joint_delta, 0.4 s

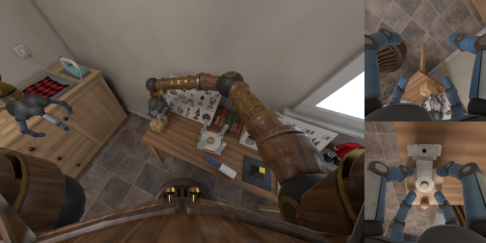R joints 1 79 -103 74 84 -74 -126, 653 172 114, -3 0 -100, -93 -36 2, 68, tips 0 -44 179, 44 0 179, 0 44 179, -43 0 179. L joints 103 86 -85 114 88 -95 -105, 440 649 342, 0 0 -100, 45 89 0, 130, tips 0 75 179, 74 0 179, 0 -74 179, -75 0 179. Torso joints 401. Base. Head 0 57. Camera 106 5 869, 54 0 -84, 0 -100 0

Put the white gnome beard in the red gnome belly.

R498493498494493506498498t500501500i498500500m500498500r501500500 L500500500500500500500501t500500499i500500500m500500500r499500500 B500500500
